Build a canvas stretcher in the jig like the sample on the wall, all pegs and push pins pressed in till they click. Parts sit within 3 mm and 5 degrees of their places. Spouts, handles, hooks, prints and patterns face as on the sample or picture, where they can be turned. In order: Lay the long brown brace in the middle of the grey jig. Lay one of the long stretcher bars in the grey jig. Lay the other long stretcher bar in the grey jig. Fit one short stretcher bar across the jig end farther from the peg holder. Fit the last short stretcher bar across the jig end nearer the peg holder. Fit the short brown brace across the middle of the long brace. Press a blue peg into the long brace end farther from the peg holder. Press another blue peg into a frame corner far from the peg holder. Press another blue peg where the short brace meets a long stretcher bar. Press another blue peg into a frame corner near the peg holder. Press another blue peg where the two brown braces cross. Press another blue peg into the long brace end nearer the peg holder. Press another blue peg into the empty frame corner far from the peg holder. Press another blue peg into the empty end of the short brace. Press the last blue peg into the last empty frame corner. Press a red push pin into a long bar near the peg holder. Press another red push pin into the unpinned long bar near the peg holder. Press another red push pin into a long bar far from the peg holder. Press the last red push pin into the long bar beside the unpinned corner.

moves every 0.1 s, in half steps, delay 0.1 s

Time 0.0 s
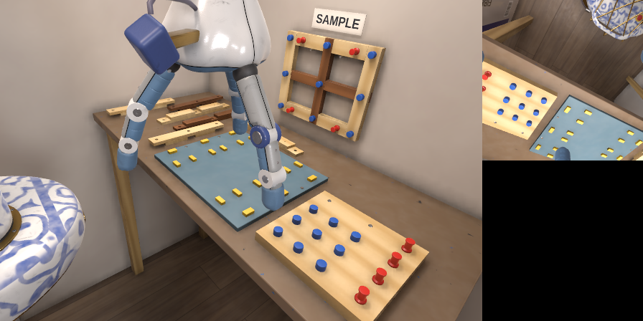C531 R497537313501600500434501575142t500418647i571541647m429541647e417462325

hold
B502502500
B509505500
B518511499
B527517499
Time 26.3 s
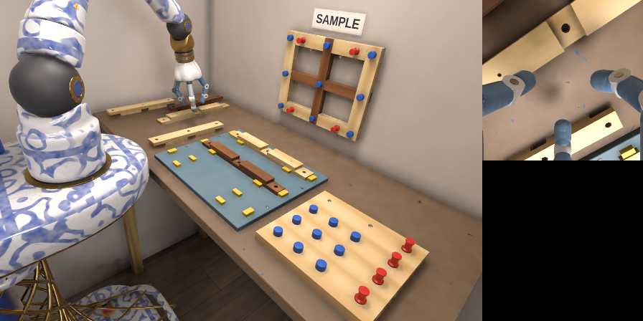C531 R463590497514598512595491469056t500464647i532518647m468518647e422480433

R473532528
R488518513
hold
R500500498
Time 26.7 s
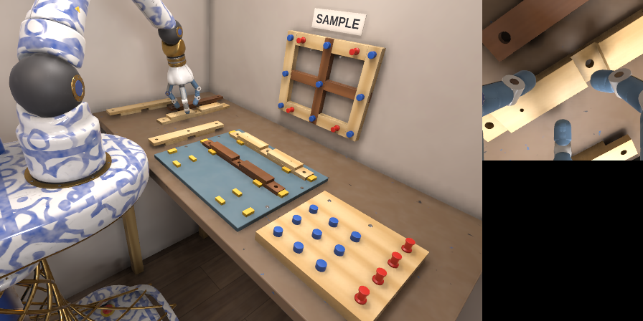C531 R458595503514598513595490470056t500464647i532518647m468518647e419484438

hold
R502508502
R504524507
R504534509
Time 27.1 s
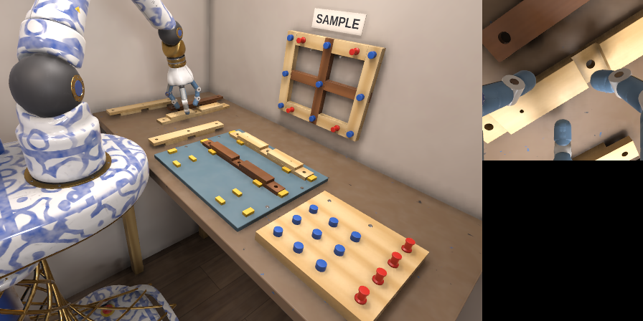C531 R458597503514598513595490470056t500464647i532518647m468518647e419484438

R503532505
R500520500
hold
R500502500
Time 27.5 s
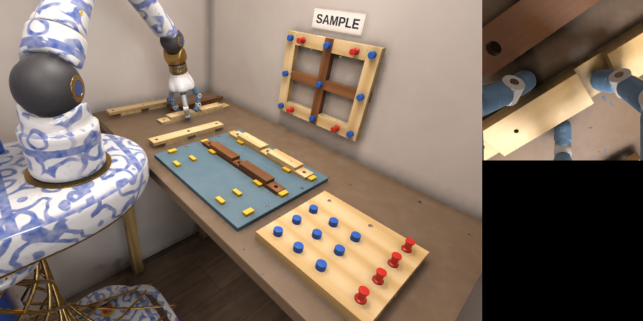C531 R458602504514598513595490470056t500464647i532518647m469519647e420488441

hold
Rm500499500
Rt500506500i495497500m505497500
Rt500511500i490494500m510494500
Rt500512500i490494500m510493500
Rt500503499i496498499m504497499
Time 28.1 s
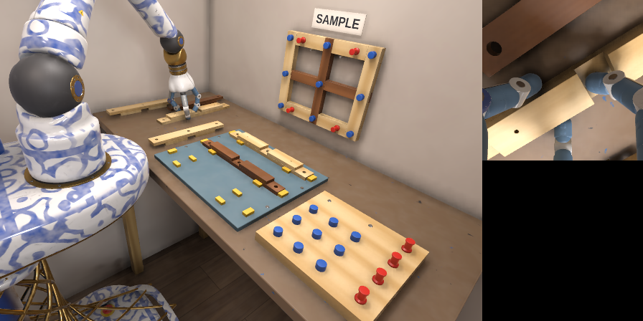C531 R458602504514598513595490470042t500472647i526515647m475515647e420488441

Rt500506496i490494495m509494495
Rt500513494i482490491m517490491
Rt500515494i481489491m518489491
Ri484491492m516489492
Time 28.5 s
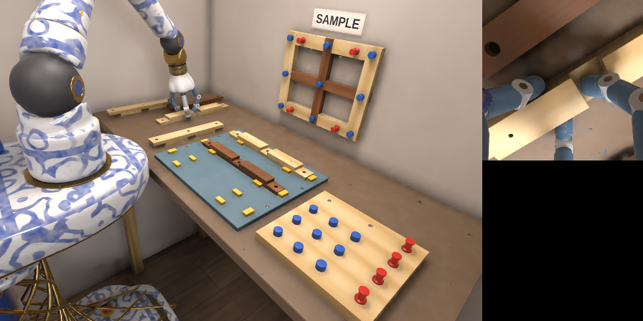C531 R458602504514598513595490470036t500474646i522513645m478515645e420488442

Ri487492493m515488492
Ri488492494m515487492
hold
R500488500
R500468500m514486492
R500454500
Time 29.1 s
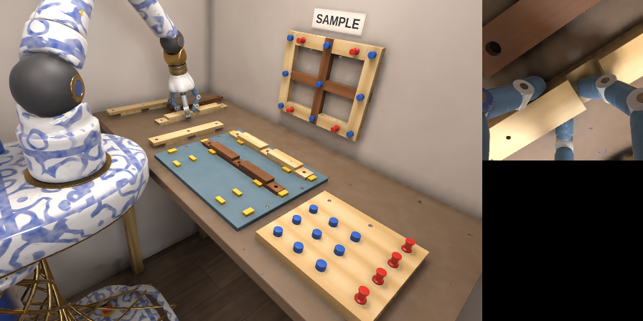C531 R458602504514598513595490470035t500474646i521512645m478515645e420487441

R500450500
R500460500
R502480500i488493494m513485492
R502494500
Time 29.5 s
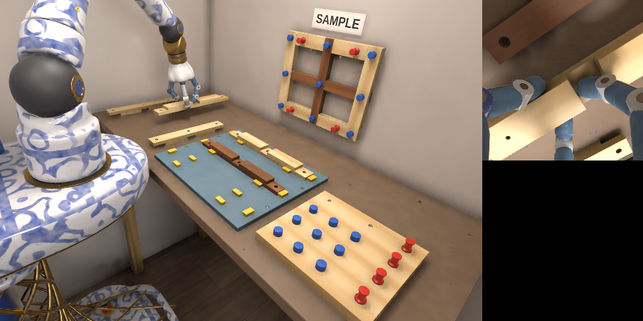C531 R458592504514598513595490470035t500474646i521512645m478514645e419483437

hold
hold
R505496476500494500500
R513494452500488500500
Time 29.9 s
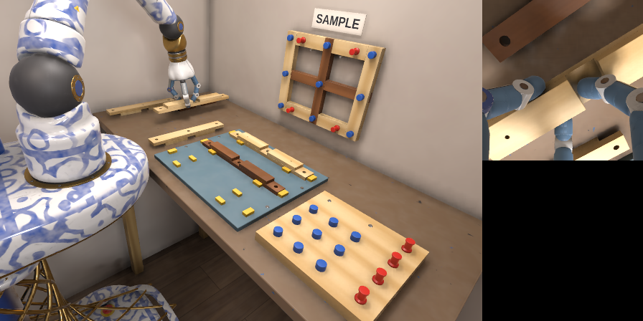C531 R458592504514598513595490470035t500474646i520512645m478514645e419483437

R523492424502478500500m513484492
R526496409500470500500
R530498400500464500500
R529498402498462502500t500515494i490493495m513484492
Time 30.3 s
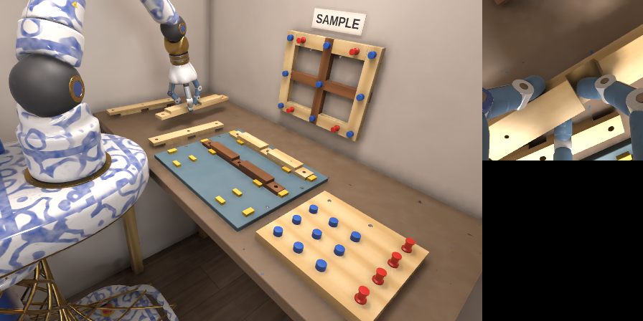C531 R462591490513598515598490484035t500473646i520512645m477513645e423476428

R528498406498460502500
R527498413500460500500
R525498415500460500500
R524498419498460500500
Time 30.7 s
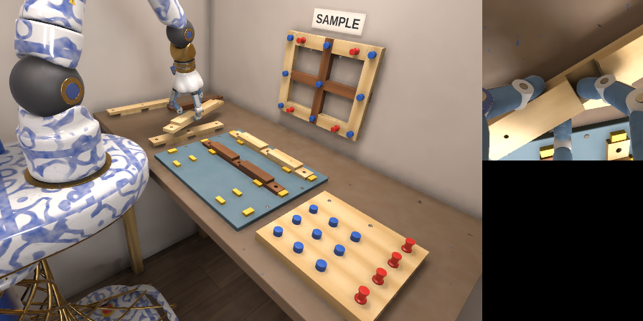C531 R468591471508598518599490512035t500473646i520512645m477513645e432469414

R525498421498462500500
R525498421498460500500
R523498422500460502500
R523500422500460502500i491493496m513483492
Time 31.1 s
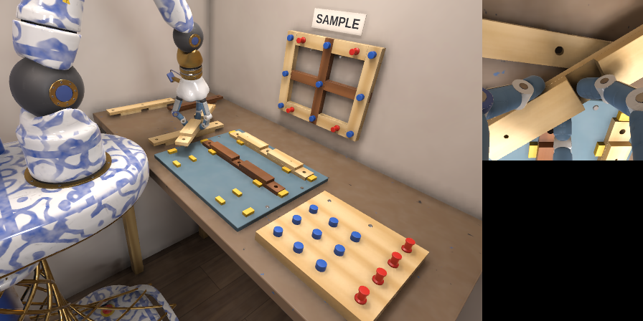C531 R473590454503598519591490539035t500473646i520512645m477513645e436466404

R523500424498460500500
R525498421498460500500
R524498419500460500500
R526498417500460500500
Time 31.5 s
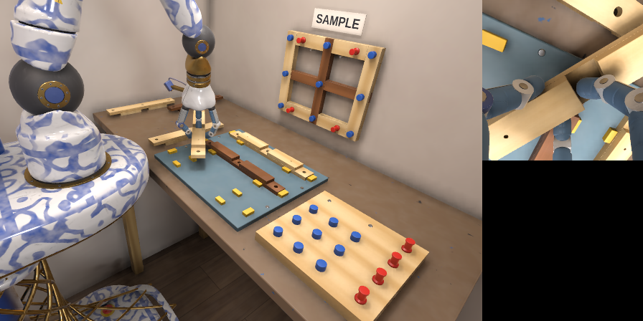C531 R478590438497598519577490563035t500473646i520512645m477513645e439465396

R527498415500460500500i493493496
R529500412498460500500
R530500406498460500500
R530500400498460500500
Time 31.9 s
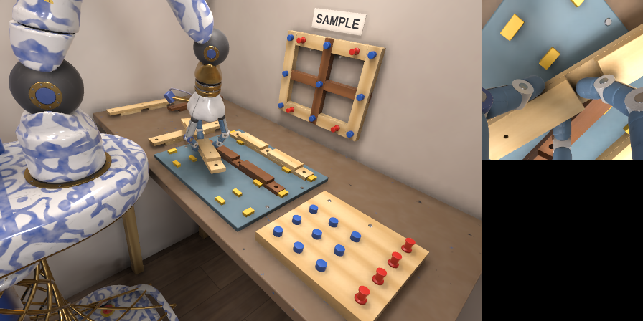C531 R483590420491598518556490582035t500473646i520511645m477513645e442465390

R530504400500466500500
R529512404500474498500
R522524430498484498500
R512532461i494494496
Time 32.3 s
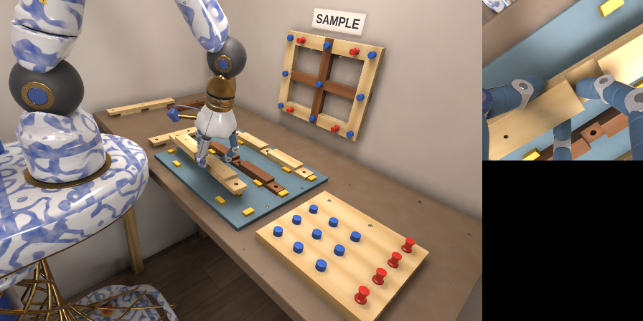C531 R490591399488598516535490593035t500473646i520511645m477513645e447466385

R505524485
R501510496
R500500500500500500500
hold
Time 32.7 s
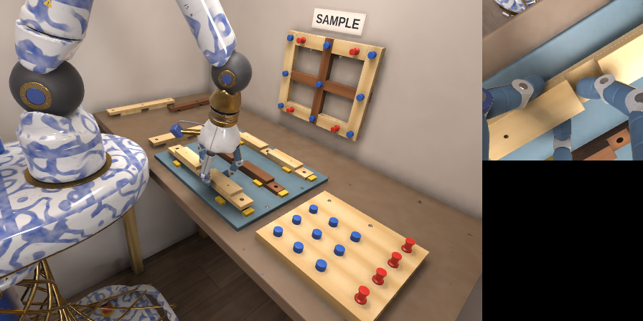C531 R491596393487598514532491594035t500473646i520511645m477513645e452468384

R500500500
Ri495493497
R498506502
R498512502
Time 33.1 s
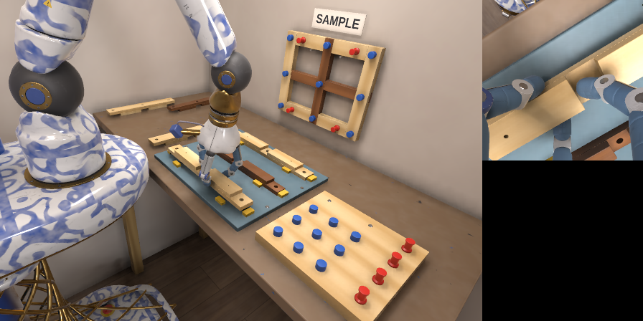C531 R491596394487598514532491594035t500473646i520511645m477513645e452468384

R498516502498500498500
R500516500
R500510500500500500500
hold
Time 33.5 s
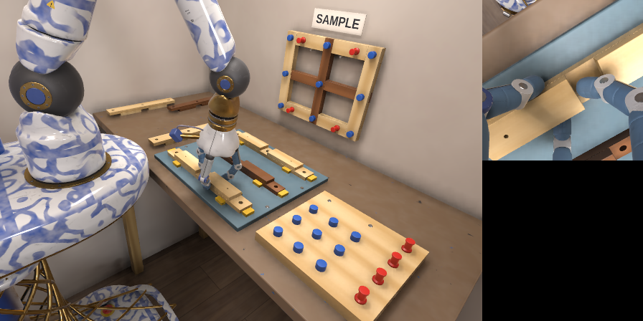C531 R491599394488598513532491594035t500473646i520511645m477513645e454469385

hold
Rt499512495i497495498m510487494
R502500500500498500500t500504498i499498499m503496498
Rt500499500i501500500m499500500
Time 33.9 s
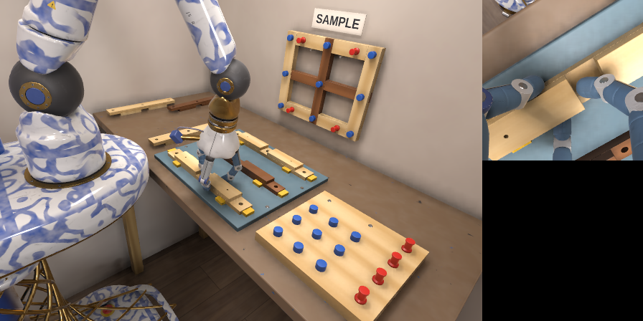C531 R491600394488598514532491594035t500472646i520511645m477513645e455470384

Rt500499500i501501500m499501500
R500498500t500499500i502501500m498501500
R500496500t500498500i503502500m498501500
Rt500495500i507504500m495502500
Rt500494500i508505501m494503501
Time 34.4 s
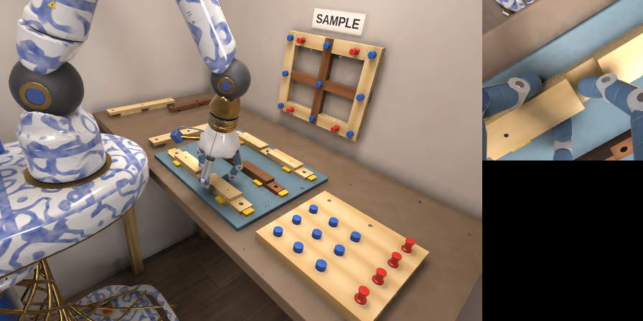C531 R491599394487598514531491595040t500469646i522512645m475515645e455469384

Rt500496500
Ri504503501
R500494500t500499501i503502501m498501501
R497468505500498500500
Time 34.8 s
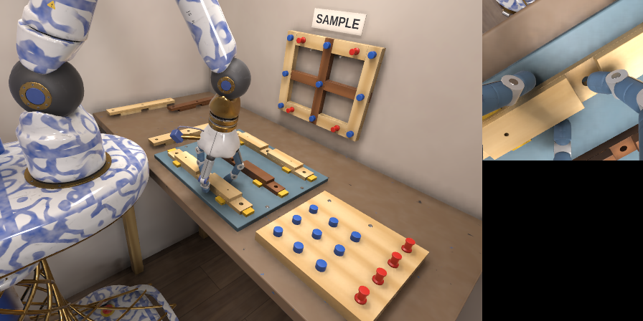C531 R491599394487598514531491595054t500464646i530517646m470517646e454469384

R487442515500496498500t500499500m499501500
R462450545500490498500
R442476575500484498500
R431494592500480498500
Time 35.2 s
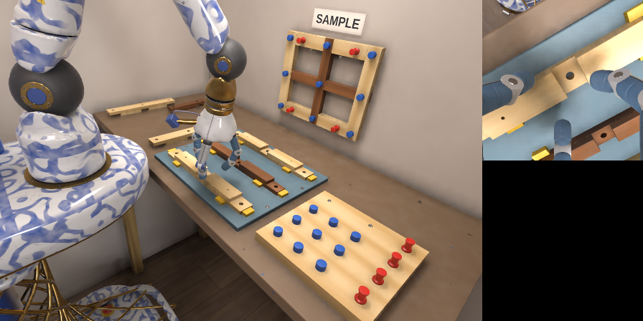C531 R488591398488598513528491596057t500463647i531518647m468518647e445465385

R428498595500478498500
R427498593500476498500
R429500592502476498500
R427500593502474498500
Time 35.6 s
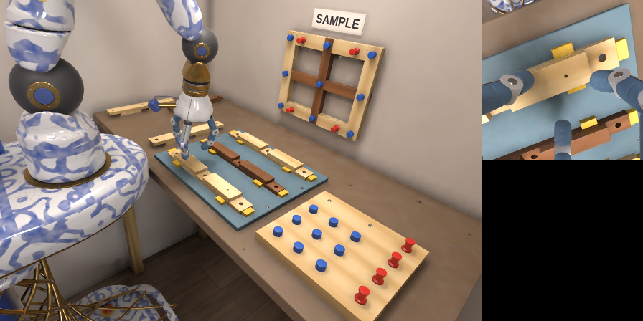C531 R473590417489599510512492599057t500463646i532518647m468519647e436463388

R427500593502472498500
R428500595501470496500
R430500594503470495500
R428500597504470497500
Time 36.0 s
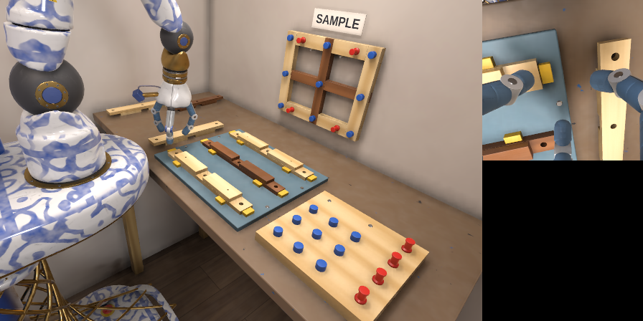C531 R458590436490599507493492599057t500463646i532518647m468519647e433463393

R428500597504472497500
R428500597504472497500
R428500597504470497500
R428500595504470497500
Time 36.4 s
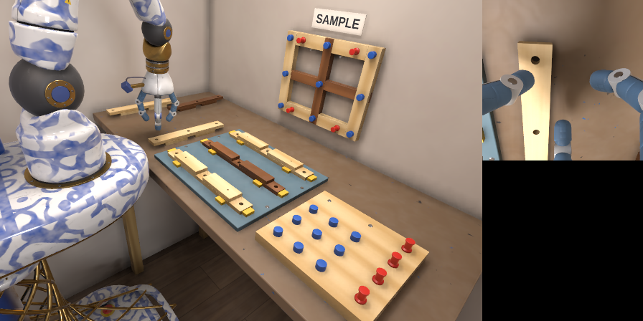C531 R443590456492599507472491596057t500463646i532518647m468519647e432465402

R428502595504472497500
R428500595504474497500
R428500597504476497500
R428500595504476499500
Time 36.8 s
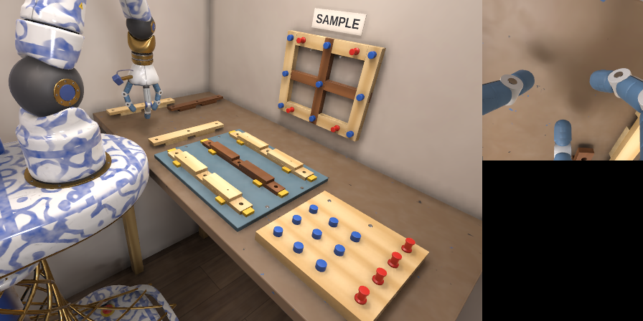C531 R428590476493600506453491588057t500463646i532518647m468519647e431470415

R428502595504478499500e476534564
R428504595504480499500
R429508590504482497500
R447520570504488499500
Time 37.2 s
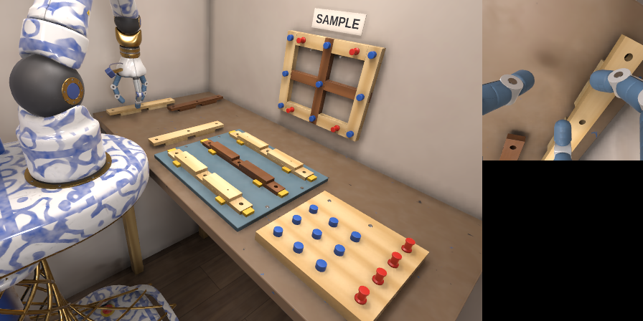C531 R413590495493600506439491579057t500463646i532518647m468519647e427477429

R465532546
R484526524
hold
hold
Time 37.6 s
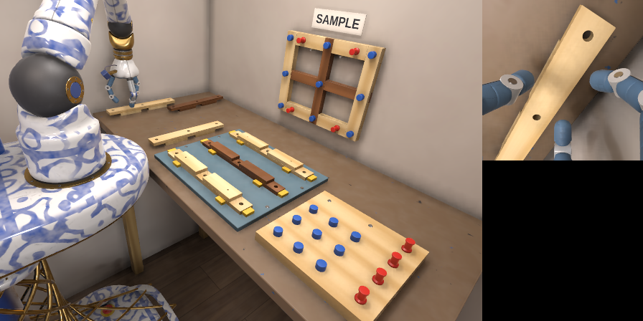C531 R404595506493600507435490576057t500463646i532518647m468519647e424484438

hold
hold
hold
R506514507
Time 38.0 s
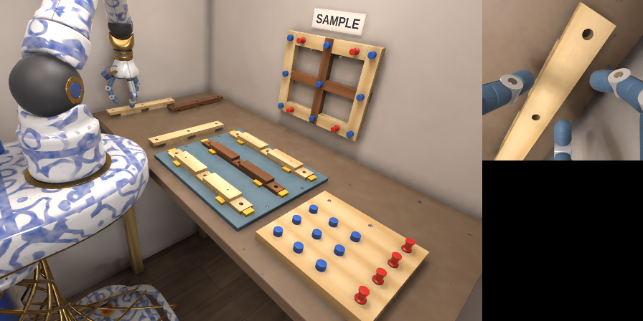C531 R404595506493599508435490576057t500463646i532518647m468519647e424484438

R509528514500498500500
R509534512
R505528505
R502516498
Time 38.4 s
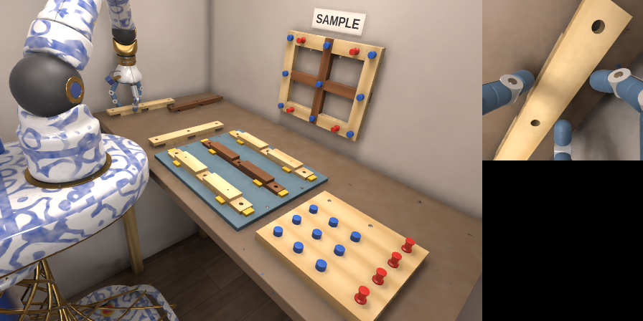C531 R406601508493600507435490575057t500463646i532518647m468519647e425488441

hold
hold
hold
Rt500505500i495497500m505497500
Rt500511500i490494500m509494500
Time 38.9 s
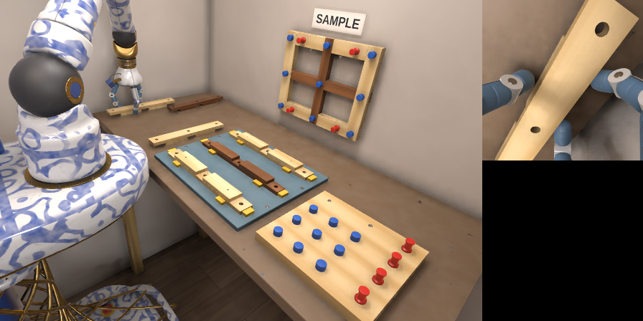C531 R406602508493599507435490575057t500463646i531518647m468518647e425488442

Rt500512500i490494500m510494500
R500500500t500501499i498498499m502498499
Rt500506497i494494496m506494496
Rt500511495i490491494m510491494
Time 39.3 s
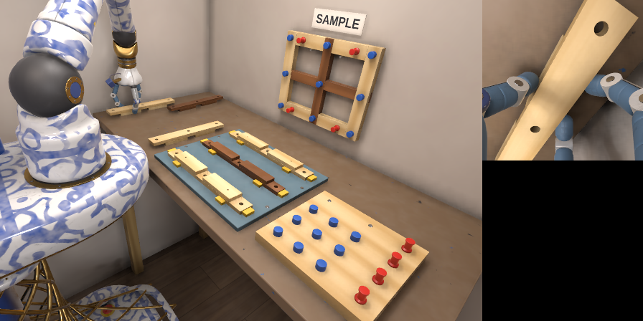C531 R406602508493599507435490575045t500467647i525516647m475516647e425488442

hold
Rt500515495i491491496m508491496
Rt500516495i494491497m505491498
Rt500514496i496491498m504491498
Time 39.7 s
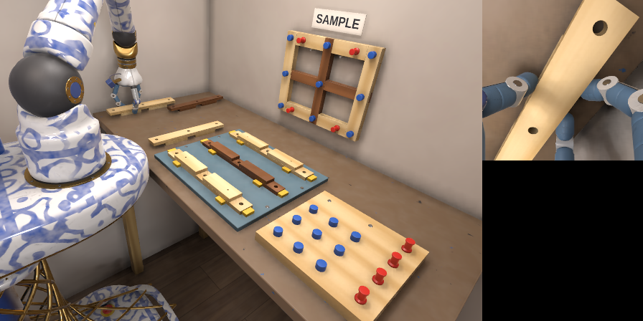C531 R406602508493599507435490575038t500467646i519514644m480514644e425488442

Ri497490498m504490498
R500488498502500498500
R502468498i497489497m503490497
R504452497503500495500
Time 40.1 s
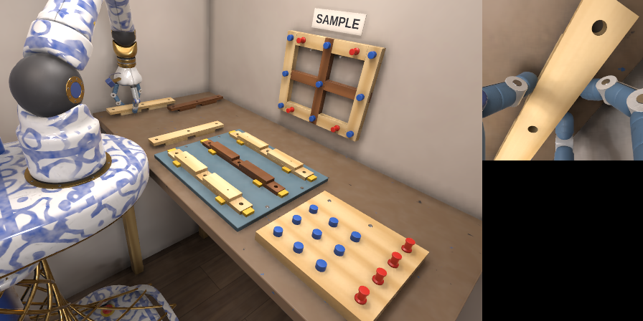C531 R406600508494600508435490575038t500467647i520513645m480514645e424488441

R503448495505500495500t500515495i498490497m502490497
R501460496505500495500
R502480498i499490498m501490498
hold
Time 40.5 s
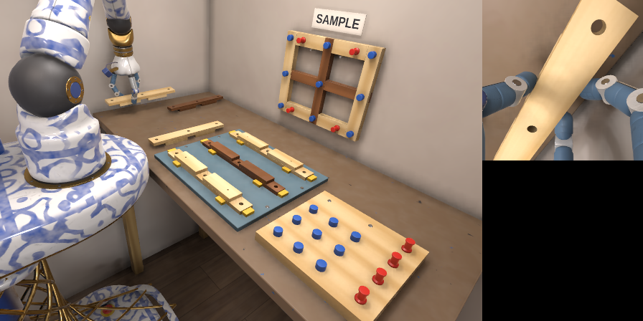C531 R406591507497599511434490575038t500466647i520513644m480513645e423482436

hold
hold
R513498485
R530496467
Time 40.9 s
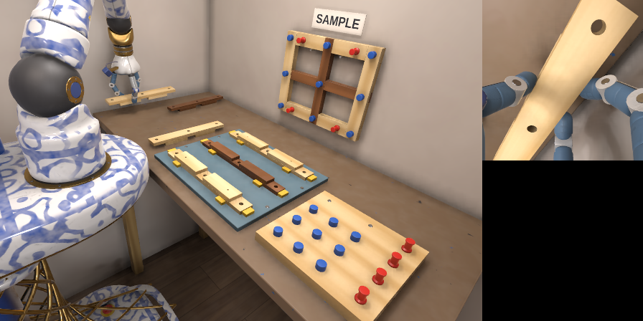C531 R407591507497599511434490575038t500466647i520513645m480513645e423482436

R550496447498500498500
R564496436
R573498428496500499500
R574498423496500499500t500516494i500490498m500490498
